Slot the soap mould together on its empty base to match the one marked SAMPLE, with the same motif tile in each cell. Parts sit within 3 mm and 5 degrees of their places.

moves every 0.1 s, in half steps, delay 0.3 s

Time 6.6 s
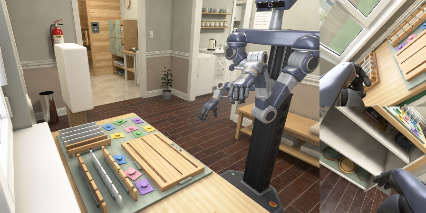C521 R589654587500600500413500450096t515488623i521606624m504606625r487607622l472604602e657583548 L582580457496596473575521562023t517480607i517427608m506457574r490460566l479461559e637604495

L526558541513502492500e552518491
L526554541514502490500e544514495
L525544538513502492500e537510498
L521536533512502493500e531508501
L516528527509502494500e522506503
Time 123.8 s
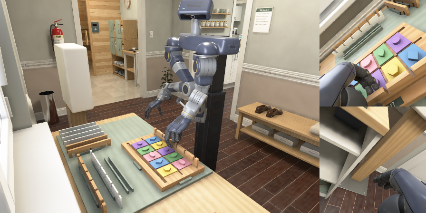C521 R490663615500600500406500467096t515488623i521606624m504606625r487607622l472604602e550592564 L516627462497600498584503555022t515472624i524434625m507434626r490460566l479461559e558623533

L474456484
L454466470
L434480457e513488395
L421492450
L420498446500500500500
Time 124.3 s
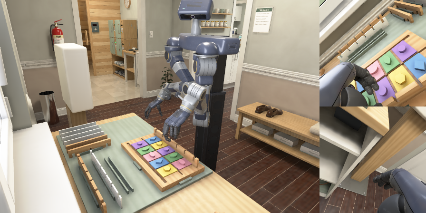C521 R490663615500600500406500467096t515488623i521606624m504606625r487607622l472604602e550592564 L512617459497600498584503555023t515472624i524434625m507434626r490460566l479461559e561623513

L418498447500500500500
L418498447
L418498447500498500500
L418498447
L417498445e462460441
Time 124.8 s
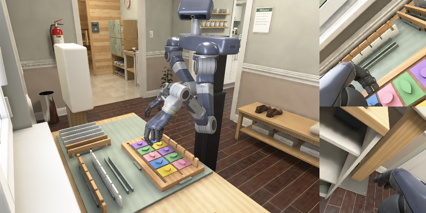C521 R490663615500600500406500467096t515488623i521606624m504606625r487607622l472604602e550592564 L490616445499600499584501554023t515472624i524434625m507434626r490460566l479461559e558616488

L417498445e460456446
L420500446
L420502446500500500500
L421506450
L425512452
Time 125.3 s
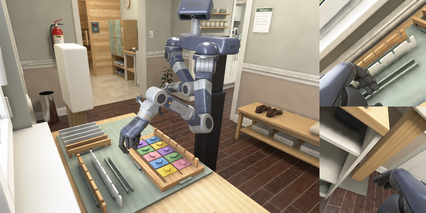C521 R490663615500600500406500467096t515488623i521606624m504606625r487607622l472604602e550592564 L466615429500600500583500555023t515472624i524434625m507434626r490460566l479461559e545604471

L443522461
L466530477
L487526491
L497512499
hold
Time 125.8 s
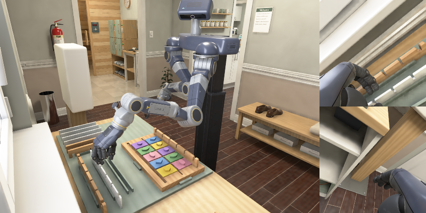C521 R490663615500600500406500467096t515488623i521606624m504606625r487607622l472604602e550592564 L447619416501600501583499555023t515472624i524434625m507434626r490460566l479461559e532593466

hold
L504528503t500496500i500503501m500505500
L505552502499498503500t500495500m500506500
L504544503t500495500i500505500m500506500
L503520501t500495500i500507500m500506500
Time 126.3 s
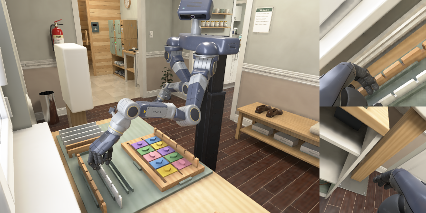C521 R490663615500600500406500467096t515488623i521606624m504606625r487607622l472604602e550592564 L445622415500600500583500555022t515472624i524434625m507434626r490460566l479461559e532595467

L502506504t500496500i500506500m500506500
L502502504t500496500i500506500m500506500
Lt500496500i500507500m500506500
Li500507500m500502500
Lt500496498i499502498m499503498r500500499
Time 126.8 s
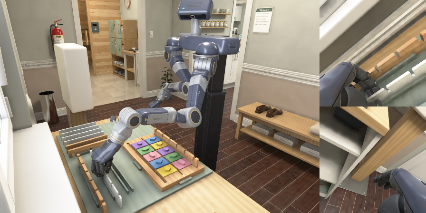C521 R490663615500600500406500467096t515488623i521606624m504606625r487607622l472604602e550592564 L446631415499600500583501556006t515464624i524442626m507444626r490460566l479461559e533598469

L501500502t501492497i499502498m499503497r500500497l500500497
Li499501498l501500497
Lt501491498i500504499m500505499r500500497
Lm500506498r500500497l501499498
Li499505499l500500498
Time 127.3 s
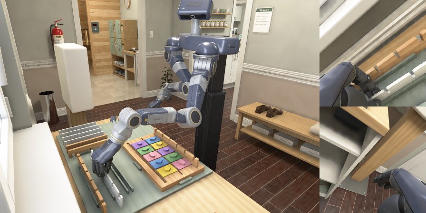C521 R490663615500600500406500467096t515488623i521606624m504606625r487607622l472604602e550592564 L446631415499600500583501556002t515463624i524446625m506446625r490460564l478461558e533598469

Lr500500498l501501499
Lm499504498
Ll501501499
Lt500493498
hold
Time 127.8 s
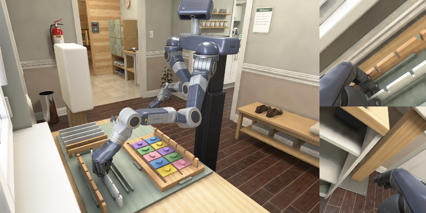C521 R490663615500600500406500467096t515488623i521606624m504606625r487607622l472604602e550592564 L446631415499600500583501556001t515463625i524447626m506447626r490460561l480461555e533598469

Lm500504499
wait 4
L502482504
L503464505
L510446506e504486485
L521442514499500498500
L545454531
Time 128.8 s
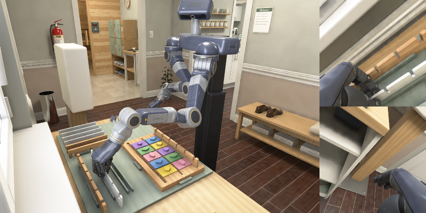C521 R490663615500600500406500467096t515488623i521606624m504606625r487607622l472604602e550592564 L446629416499600500583501556001t515463625i524447626m506447627r490460560l480462554e533597468

L566472548
L581486556499500498500
L588494561
L589498563499500498500
L591500562498500496500e554544549
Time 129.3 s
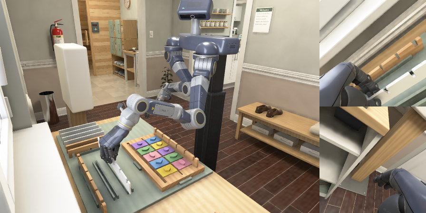C521 R490663615500600500406500467096t515488623i521606624m504606625r487607622l472604602e550592564 L457618423499600499583501556001t515463625i524447626m506447627r490460560l480462554e543603471

L591500562e551540553
L589500563e543538564
L588502561501500497500e537534573
L583506559
L565512546498502496500
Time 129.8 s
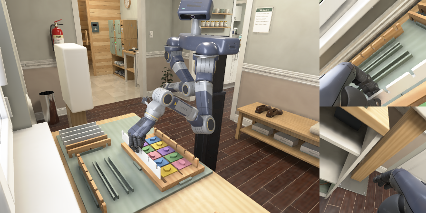C521 R490663615500600500406500467096t515488623i521606624m504606625r487607622l472604602e550593564 L482618439501600497583501556001t515463625i524447626m506447627r490460560l480462554e557616487

L542518530
L521512516
hold
hold
hold
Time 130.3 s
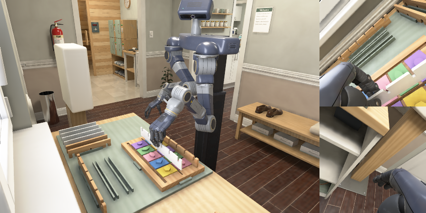C521 R490663616500600500406500467096t515488623i521606624m504606625r487607622l472604602e550592564 L500621451502600496583501556001t515463625i524447626m506447627r490460560l480462554e562622505

L499500503496498500500
L499498503492496502500
L501498502493498504500
L501498502
hold
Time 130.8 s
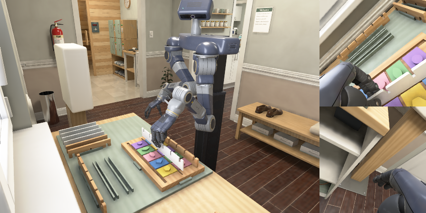C521 R490663615500600500406500467096t515488623i521606624m504606625r487607622l472604602e550592564 L500621451502600494583502556001t515463625i524447626m506447627r490460560l480462554e562622507

hold
L502504504499498498500
L502510504
L502510504498500501500
L504506503
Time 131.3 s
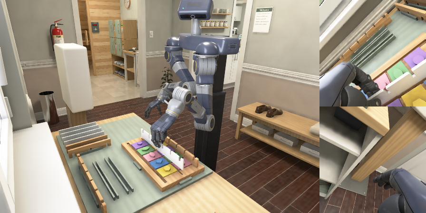C521 R490663615500600500406500467096t515488623i521606624m504606625r487607622l472604602e550592564 L500621451501600492582504557001t515463625i524447626m506447627r490460560l480462554e562623509

L503504501
L500502500
L499504503
L500504504
L499504507
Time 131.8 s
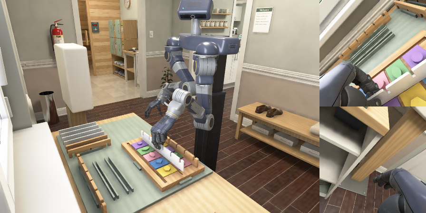C521 R490663615500600500406500467096t515488623i521606624m504606625r487607622l472604602e550592564 L500624451501600491582504557001t515463625i524447626m506447627r490460560l480462554e562623512

L499504507
L500504504503500501500
L503506501504500503500
L503506501504500503500
L503504501
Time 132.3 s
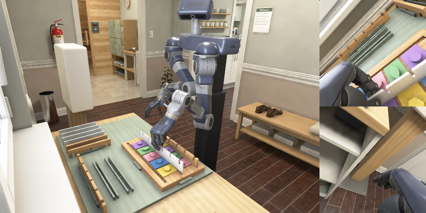C521 R490663615500600500406500467096t515488623i521606624m504606625r487607622l472604602e550592564 L499626452501600491582504557001t515463625i524447626m506447627r490460560l480462554e561623514

L503502501501500502500
L503502501
L503500501503500501500
hold
hold
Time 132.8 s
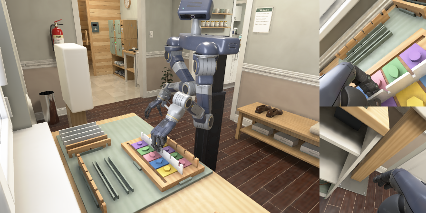C521 R490663615500600500406500467096t515488623i521606624m504606625r487607622l472604602e550592564 L499627451499600494582504557001t515463625i524447626m506447627r490460560l480462554e561623515

Lt500495499i499503499m500503499
Lt500498500i500501500m500501500
Lt500501500i500499500m500499500
L501500502t500502500i500498500m500498500
Lt500503500i500496500m500496500
Lt500504500i500495500m500495500
Lt500509500i500489500m500489499r500500502l500500502
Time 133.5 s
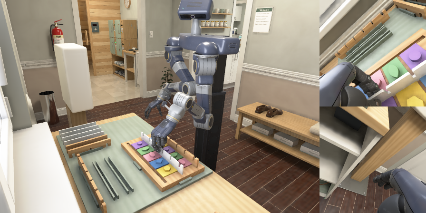C521 R490663615500600500406500467096t515488623i521606624m504606625r487607622l472604602e550592564 L500627451499600495582504557004t515464625i524446626m507446627r490460560l480462554e561623514

Lt500506499
Lm500494499l499499504
Lr500500502l500500503
Ll500500503
Lr500500502
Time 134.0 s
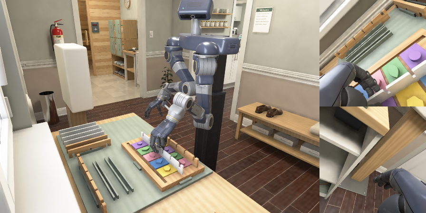C521 R490663615500600500406500467096t515488623i521606624m504606625r487607622l472604602e550592564 L499628451499600495582504557022t514472625i524435626m507434626r491460562l479462556e561623514

Lr500500502
hold
L501496502r499500502
L501492502
L501486502
L499470503
L495454498
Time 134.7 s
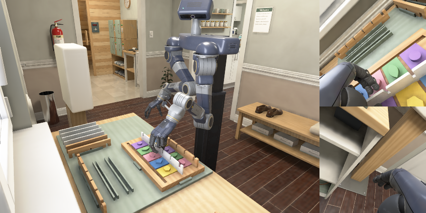C521 R490663615500600500406500467096t515488623i521606624m504606625r487607622l472604602e550592564 L499627451499600495582503557024t515472624i524434626m507434626r490460566l479461560e561623514

L478452487
L460460473
L439474459e486470404
L422488447503502501500
L414494444
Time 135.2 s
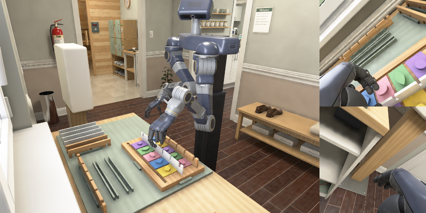C521 R490663615500600500406500467096t515488623i521606624m504606625r487607622l472604602e550592564 L496618449499600495582504557024t515472624i524434626m507434626r490460566l479461560e560620498

L414496444
L414498444500500500500
L414498444501500502500
L414498444501502502500
L414500444501502502500e445444456
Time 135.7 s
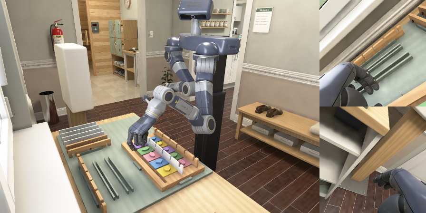C521 R490663615500600500406500467096t515488623i521606624m504606625r487607622l472604602e550592564 L473616434500600497582502557024t515472624i524434626m507434626r490460566l479461560e550609476

L413500443501500502500
L416502444
L420508446499502503500
L428516453
L450526467498500501500
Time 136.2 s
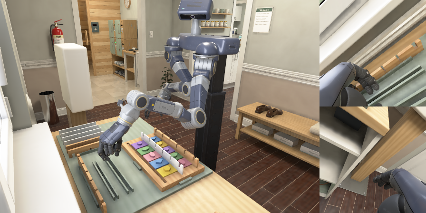C521 R490663615500600500406500467096t515488623i521606624m504606625r487607622l472604602e550592564 L449616418500600500583500556024t515472624i524434626m507434626r490460566l479461560e532592465

L473532482
L492522493
hold
hold
L502500504500500500500
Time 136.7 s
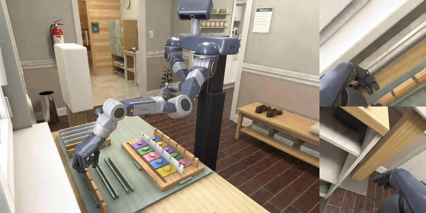C521 R490663615500600500406500467096t515488623i521606624m504606625r487607622l472604602e550592564 L434622408500600500583499555024t515472624i524434626m507434626r490460566l479461560e520581464

hold
hold
L501524502t500496500i500506499m500505499
L504546503i500507499m500506499
L504540503t500496501i500507500m500506500
